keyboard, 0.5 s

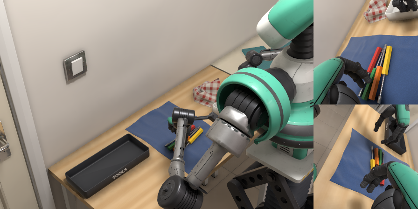R 260 1136 1382, 1 100 -1, -83 0 -56, 39, tips 15 20 124, 23 74 125, 6 74 125, -10 40 66, -21 39 59. L 67 1141 1237, 0 100 0, 6 0 -100, 39, tips 15 -20 125, 24 -74 125, 6 -74 125, -10 -40 66, -21 -39 59. Base. Camera 1227, -2 62 78, 100 3 0

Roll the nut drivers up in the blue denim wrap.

R> a19 f5 s47 q6 L> d13 f1 s22 e19
